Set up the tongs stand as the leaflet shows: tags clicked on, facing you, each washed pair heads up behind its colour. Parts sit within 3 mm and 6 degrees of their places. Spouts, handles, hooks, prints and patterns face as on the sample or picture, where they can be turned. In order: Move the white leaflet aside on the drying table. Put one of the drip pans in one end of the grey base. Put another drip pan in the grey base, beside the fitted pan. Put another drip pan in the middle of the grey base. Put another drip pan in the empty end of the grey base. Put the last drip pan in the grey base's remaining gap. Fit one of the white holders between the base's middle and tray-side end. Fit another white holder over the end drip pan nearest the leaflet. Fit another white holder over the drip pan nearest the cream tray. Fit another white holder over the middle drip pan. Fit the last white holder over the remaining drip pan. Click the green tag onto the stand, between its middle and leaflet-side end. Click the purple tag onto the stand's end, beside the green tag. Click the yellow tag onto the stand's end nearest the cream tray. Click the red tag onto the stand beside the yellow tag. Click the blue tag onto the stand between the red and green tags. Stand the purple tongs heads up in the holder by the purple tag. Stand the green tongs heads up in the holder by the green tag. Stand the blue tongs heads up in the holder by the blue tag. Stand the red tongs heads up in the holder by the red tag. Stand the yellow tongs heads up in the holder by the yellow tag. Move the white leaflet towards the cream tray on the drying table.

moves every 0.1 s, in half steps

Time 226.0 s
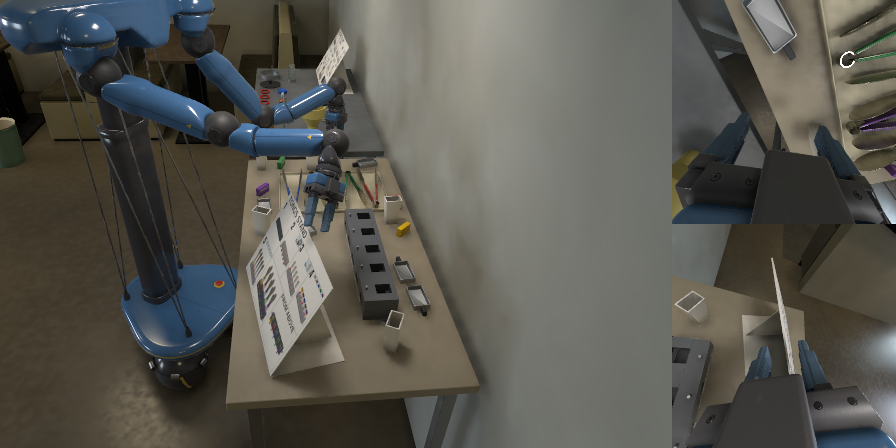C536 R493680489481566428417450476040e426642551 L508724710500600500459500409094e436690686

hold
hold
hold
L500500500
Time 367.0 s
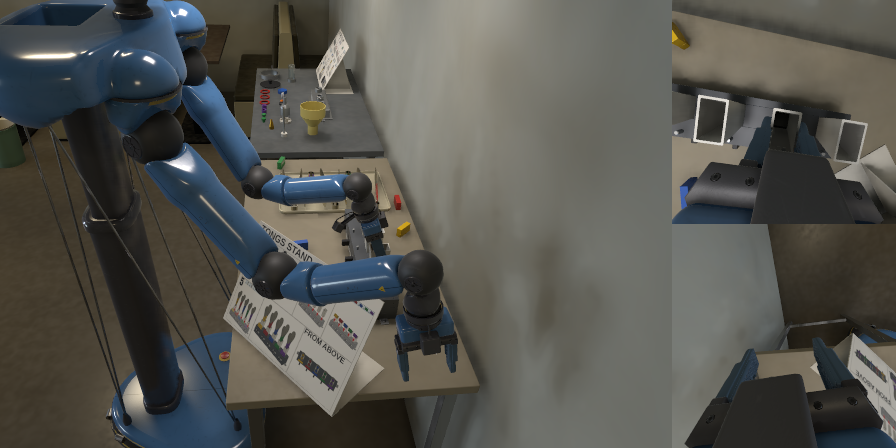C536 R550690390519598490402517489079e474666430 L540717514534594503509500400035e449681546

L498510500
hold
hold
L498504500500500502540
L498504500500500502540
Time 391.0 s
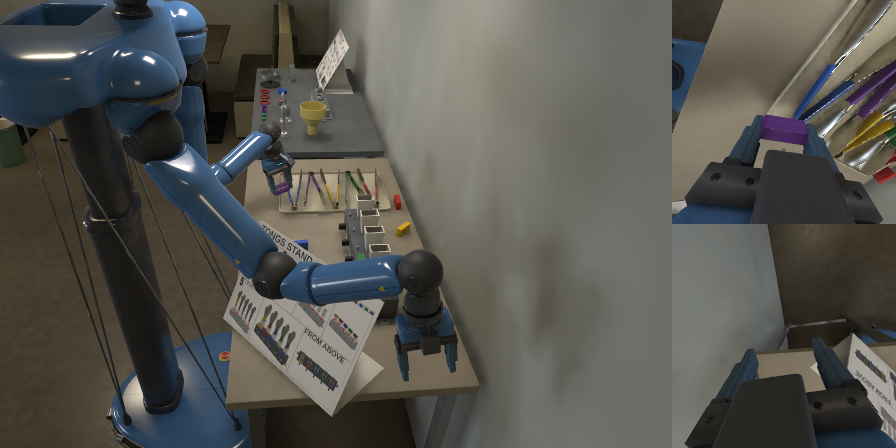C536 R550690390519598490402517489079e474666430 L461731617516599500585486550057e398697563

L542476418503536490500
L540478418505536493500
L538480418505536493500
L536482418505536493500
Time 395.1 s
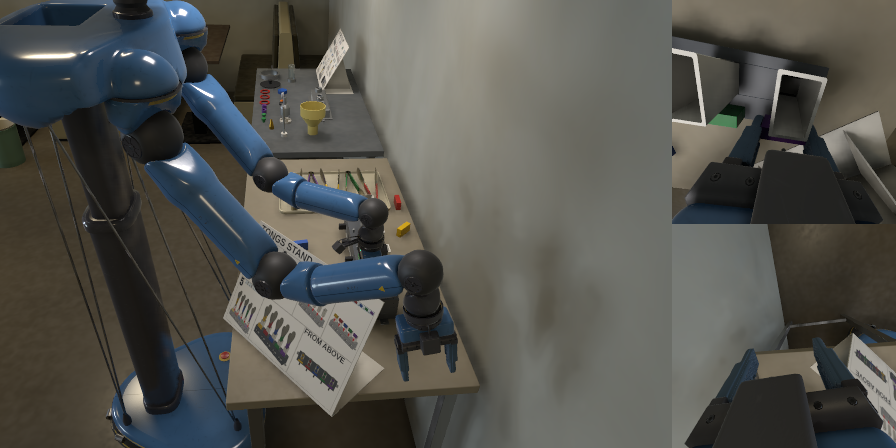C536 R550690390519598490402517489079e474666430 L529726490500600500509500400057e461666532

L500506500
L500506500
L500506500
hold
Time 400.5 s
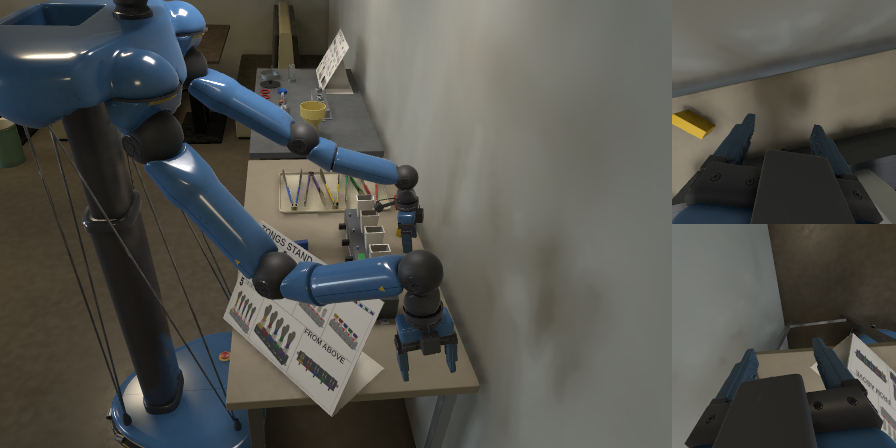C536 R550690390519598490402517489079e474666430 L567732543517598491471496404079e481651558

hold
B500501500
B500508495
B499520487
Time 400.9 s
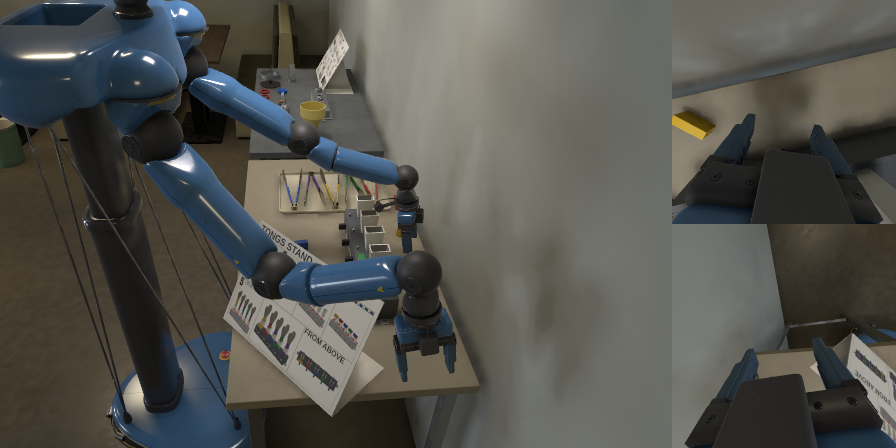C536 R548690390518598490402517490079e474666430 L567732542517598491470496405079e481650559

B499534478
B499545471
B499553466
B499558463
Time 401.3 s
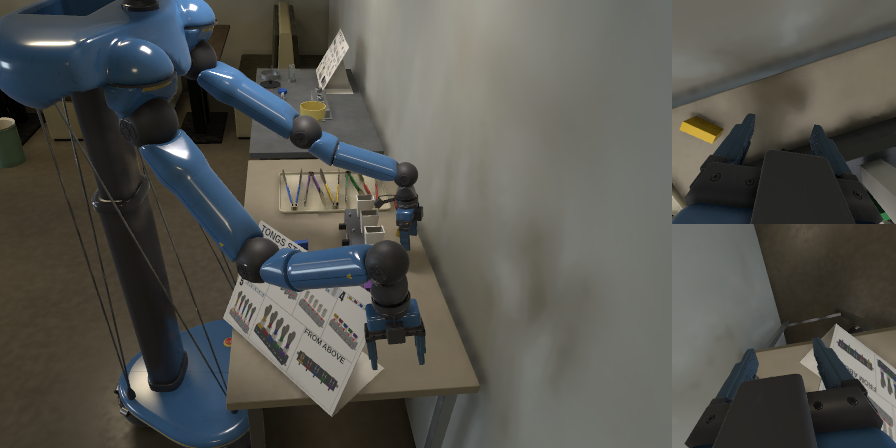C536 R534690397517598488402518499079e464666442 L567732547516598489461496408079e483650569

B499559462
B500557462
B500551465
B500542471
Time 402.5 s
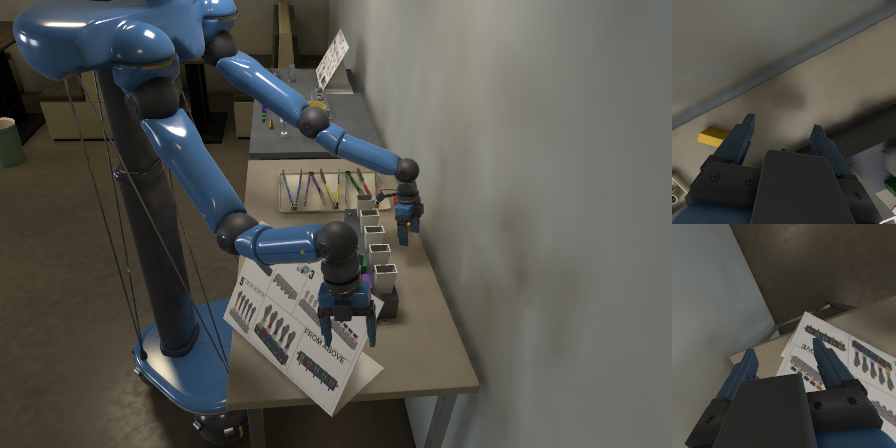C536 R514690408515598485402517513079e450666465 L568732552514598487448496415079e488651587

hold
hold
hold
hold
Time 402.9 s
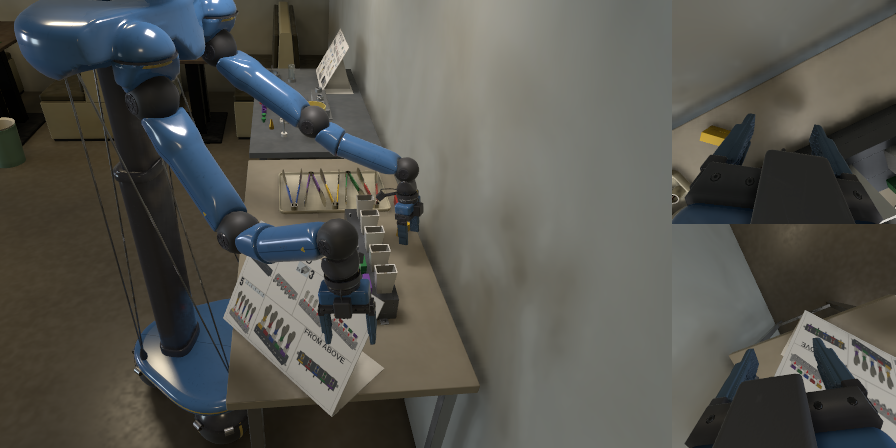C536 R514690408516598485402517513079e450666465 L568732552514598487448496415079e488650588

L499500510
L501500526500502498500
L500500548498506496500
L500500564497512494500
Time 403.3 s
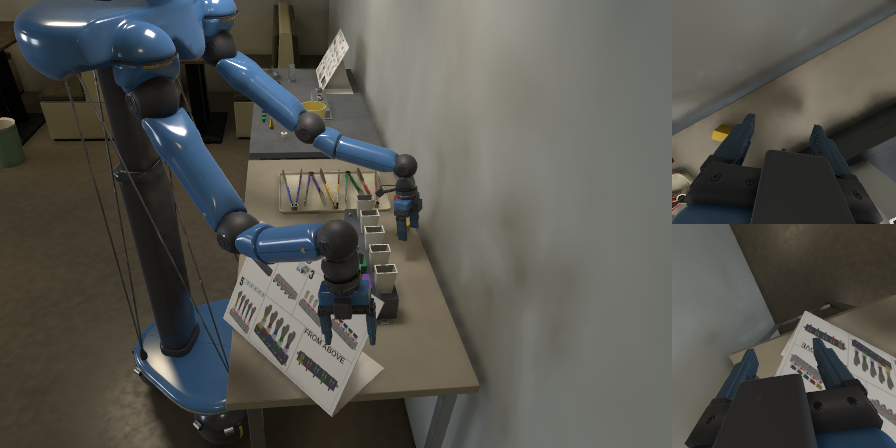C536 R514690408515598485402517513079e450666465 L568732560516598485445496416079e485657592

L502502580497516492500
L503504586497518490500
L502508580499516490500
L501510568499514492500
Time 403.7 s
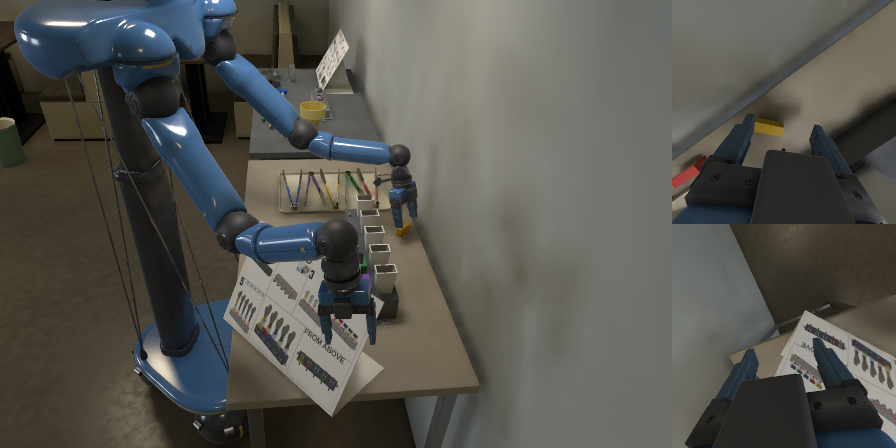C536 R514690408515598485402517513079e450666465 L569733577520596481435499424079e479668603

L500516548499508494500
L501522526
L501518510500502500500
L500510502
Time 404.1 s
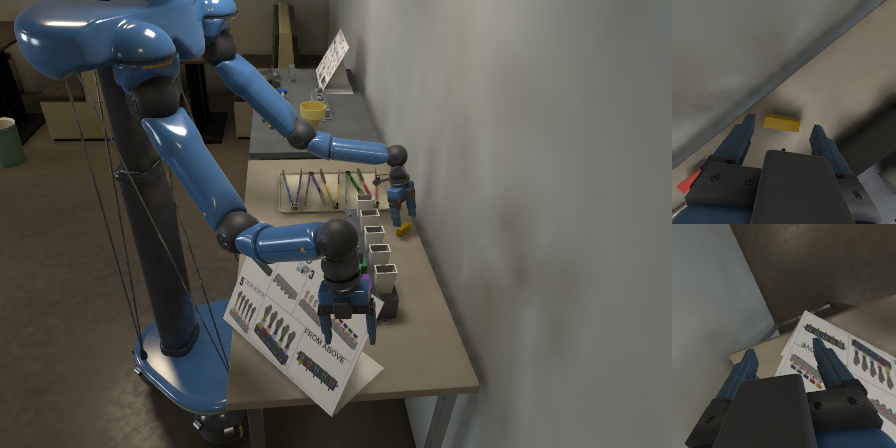C536 R514690408516598485402517513079e450666465 L569737583522596480432500426079e478670607

L500504500
hold
hold
L498506502
L498514502500498500500
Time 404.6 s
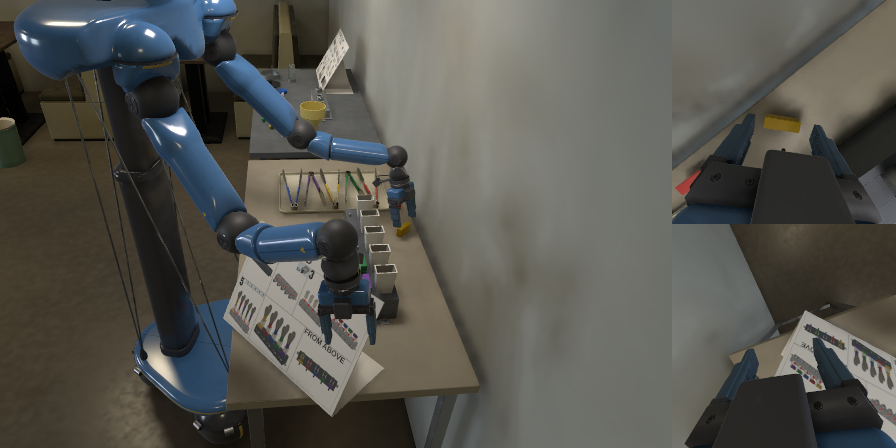C536 R514690408516598485402517513079e450666465 L569738583521596480432500426079e478670607

L500524502
L500532502
L500530500
L498524500
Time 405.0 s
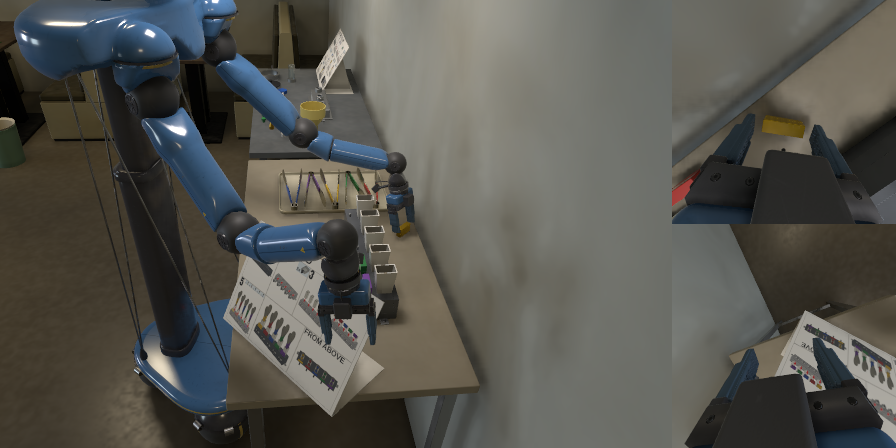C536 R514690408515598485402517513079e450666465 L569745583521596480433500426079e480669607

L500516500500500498500
L500510500
hold
hold
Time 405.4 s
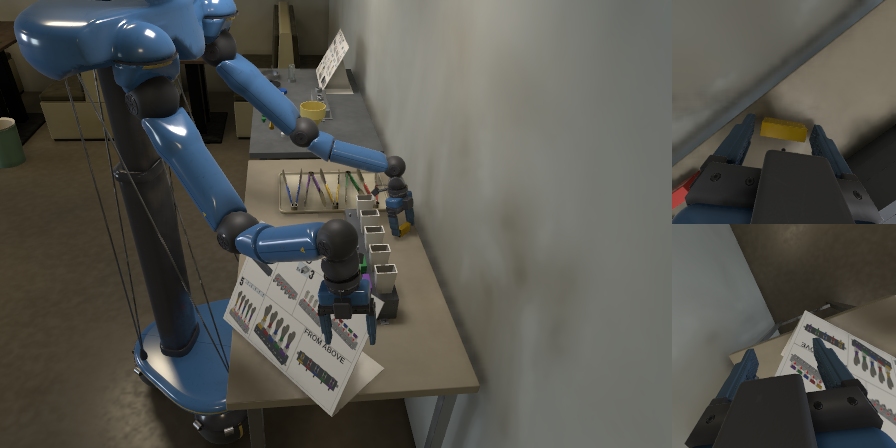C536 R514690408515598485402517513079e450666465 L569747583522595480433500426079e480668606

hold
L498500500500500500460
L500500500500500500460
L500500500500500500460
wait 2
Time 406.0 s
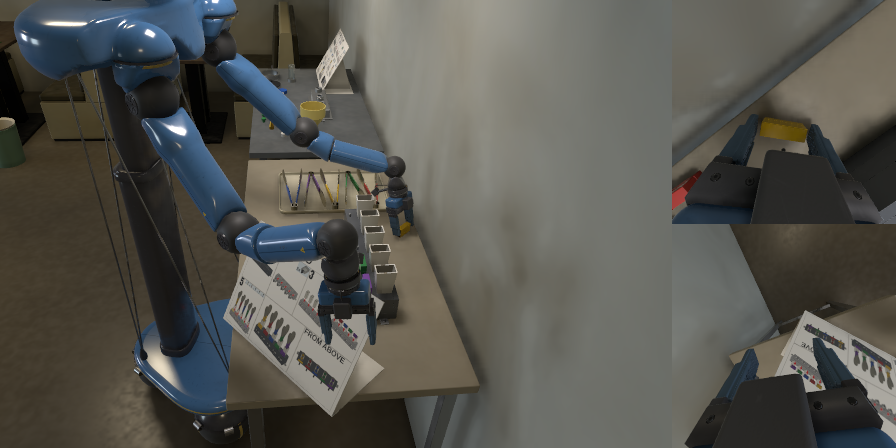C536 R514690408515598485402517513079e450666465 L569747583522595480433500426063e480668606

L500498502500500500460
L500498502500500500490
L500498500500500500490
L498494500500500500490
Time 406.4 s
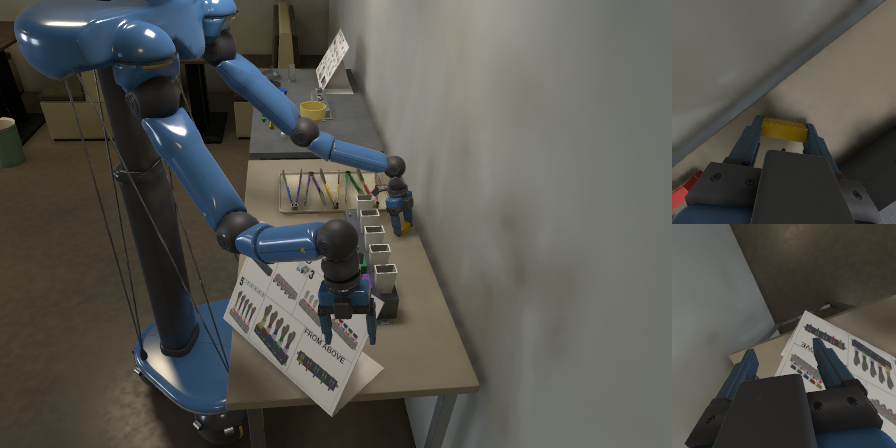C536 R514690408515598485402517513079e450666465 L569747583522595480433500426057e480668606

L498484500
L498468500500498500500
L500448500
L496428502499494496500
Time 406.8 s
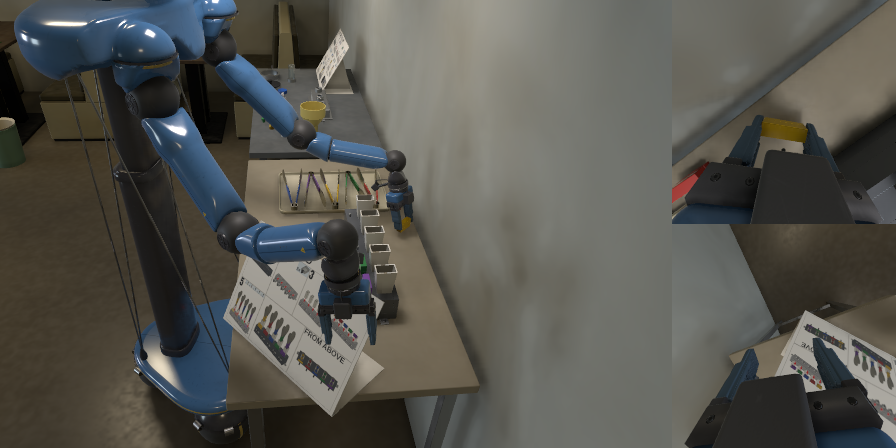C536 R514690408515598485402517513079e450666465 L569740583522595480434500425057e478671607

L491408505497486492500
L479404507495480491500
L465406507492474487500
L448416505490472487500
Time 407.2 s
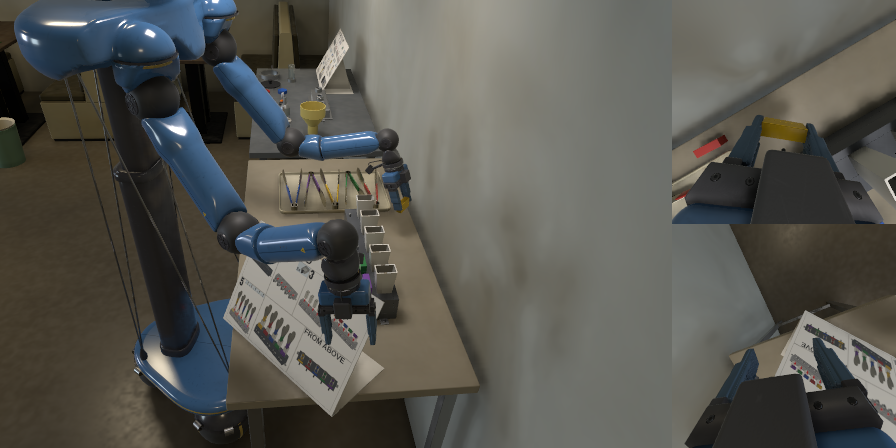C536 R514690408515598485402517513079e450666465 L564720585533593481446502416057e467679608

L434428502488470487500
L421442498489470489500
L413454495489470491500
L406466494487472496500
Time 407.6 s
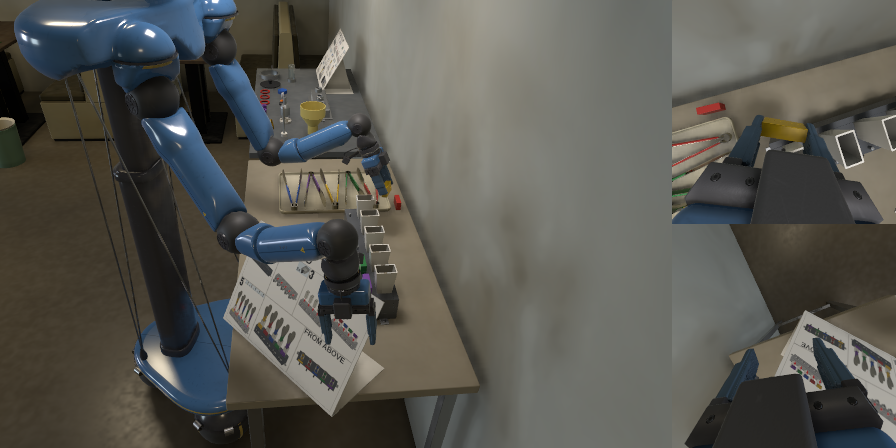C536 R514690408515598485402517513079e450666465 L547706585545588483466499406057e450689609

L402478490488474500500
L400494489490474503500
L399508487493472507500
L411526485496472513500
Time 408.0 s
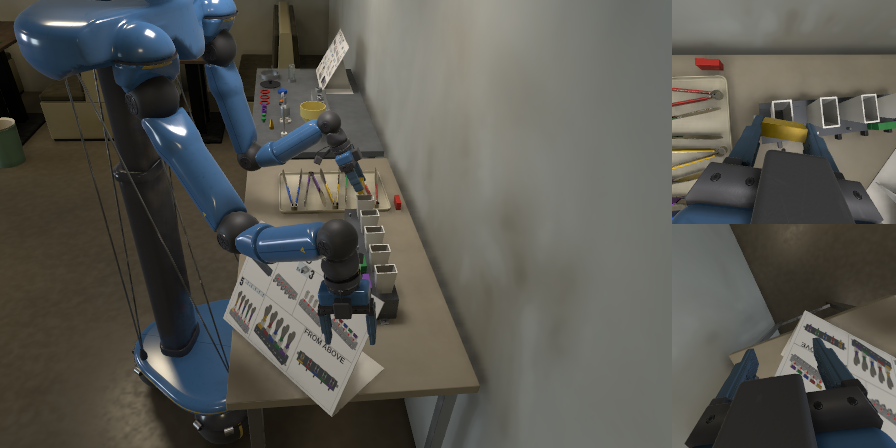C536 R514690408515598485402517513079e450666465 L526704582547587486487491401057e433695611

L433546484503474520500
L466558488507478523500
L501562494511480523500
L520554497510486517500
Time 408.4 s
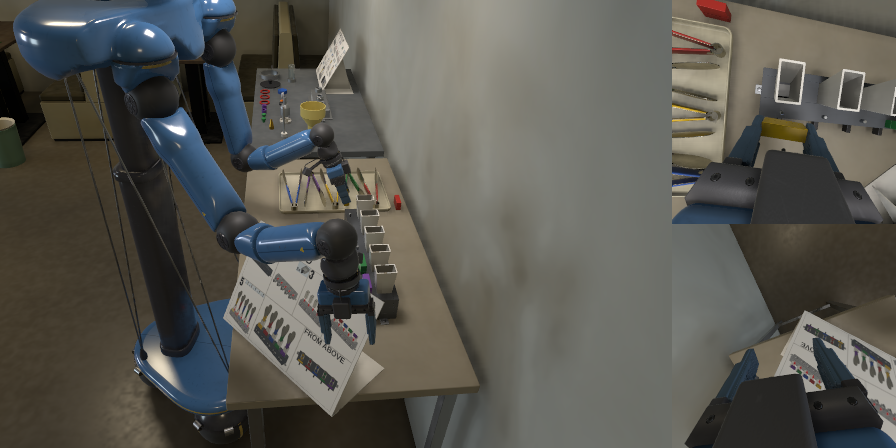C536 R513690408516598485402518513079e450666465 L517715580535594498506495400057e431695610

L522544499507492511500
L514530502505496505500
L506518501
L500508500
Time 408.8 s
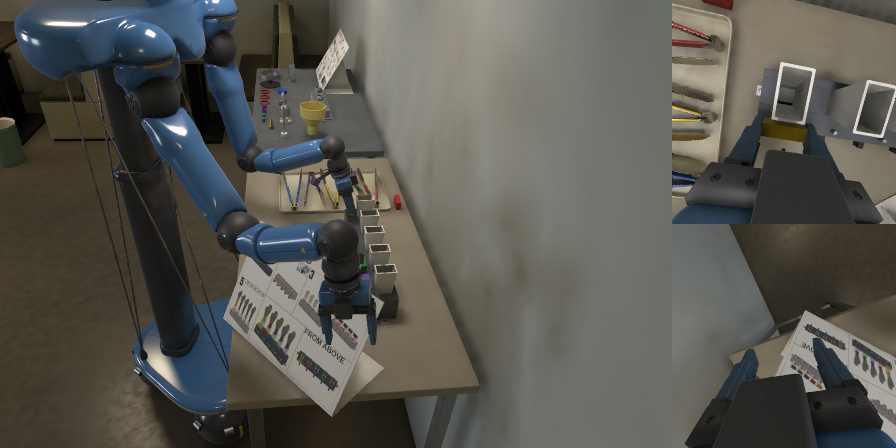C536 R514690408515598485402517513079e450666465 L521723580529596503510500401057e435694608

hold
hold
hold
L500502500
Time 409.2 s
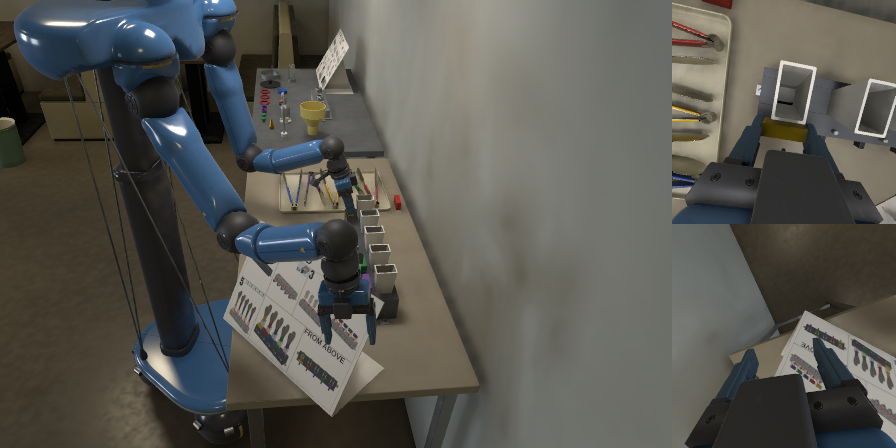C536 R514690408515598485402517513079e450666465 L521723580530596503510500400057e434694608

L500506500
L498508500500502500500
L498506500
L500506502
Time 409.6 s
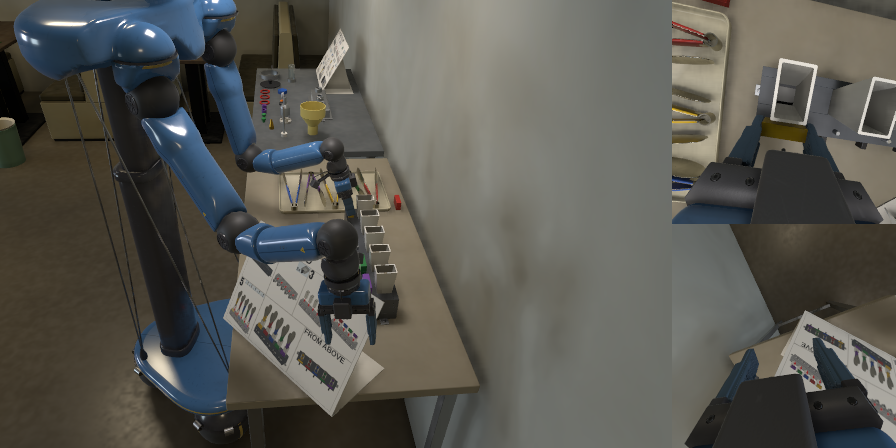C536 R514690408516598485402517513079e450666465 L521725580530595503509500400057e434694608

L500506502
L498506500
L498506500
L500504500
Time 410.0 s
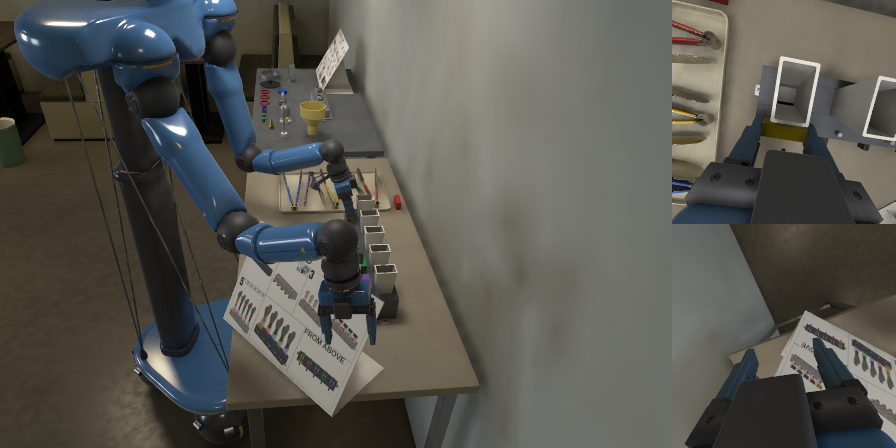C536 R514690408515598485402517513079e450666465 L521726580530595503509500400057e433694609

hold
hold
L500504500
L500510500
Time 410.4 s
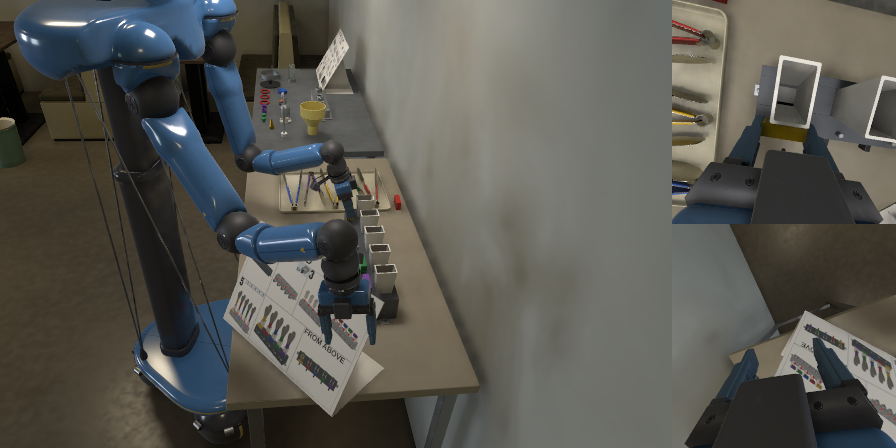C536 R514690408515598485402517513079e450666465 L521727580529596503509500400057e433694609

L500512500
L498514500
L498518500
L498522500
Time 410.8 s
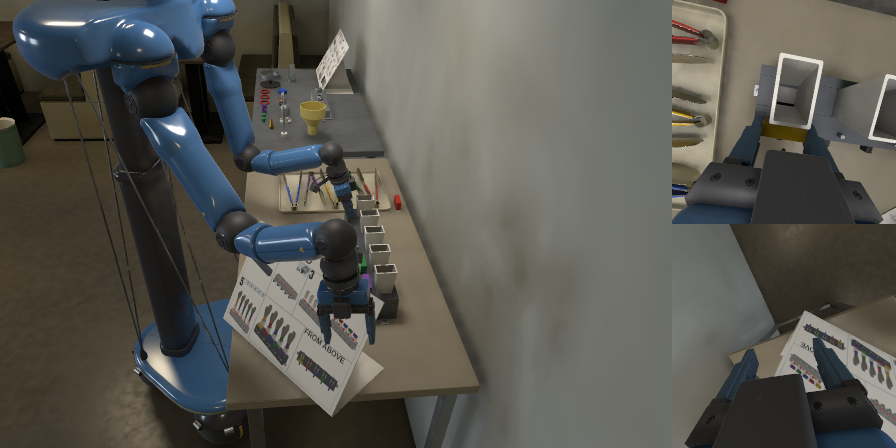C536 R513690408516598485402518513079e450666465 L521728580531595503509500400057e433694609

L498526500
L498530500
hold
L500526500
L500518502
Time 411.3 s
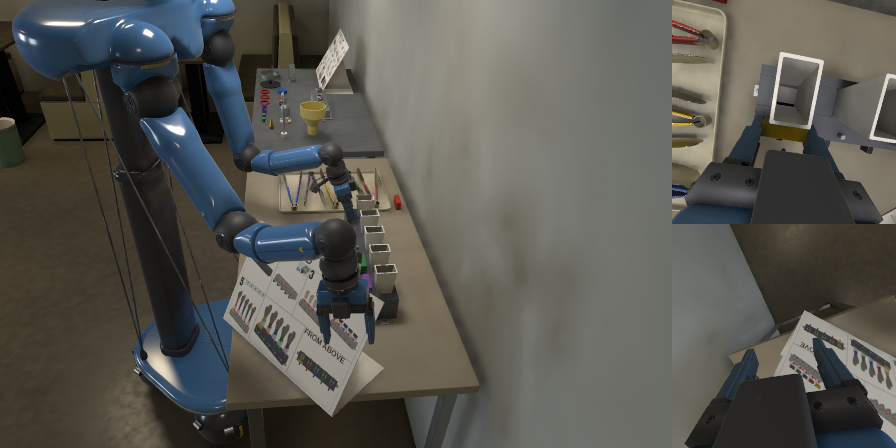C536 R513690409516598485402518513079e450666465 L521728580531595503509500400057e433694609

L498508502
L498500500
L498494500
L500492500
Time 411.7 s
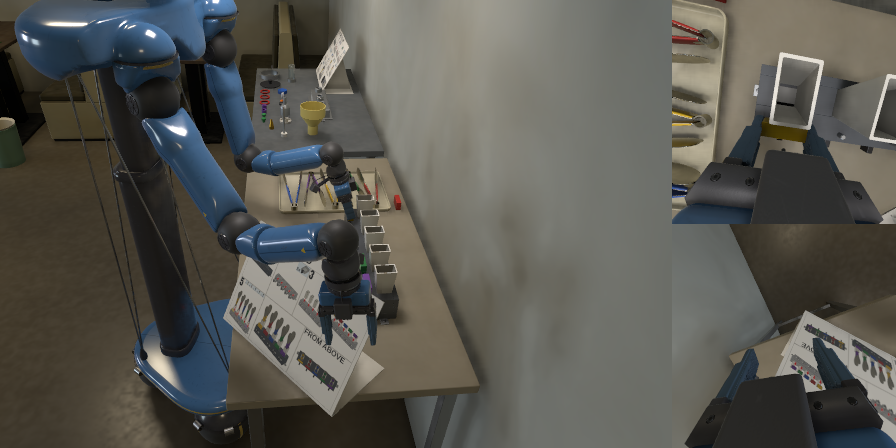C536 R514690408515598485402517513079e450666465 L521728580530595503509500400057e432695609

hold
hold
hold
L498492500500500502522
hold
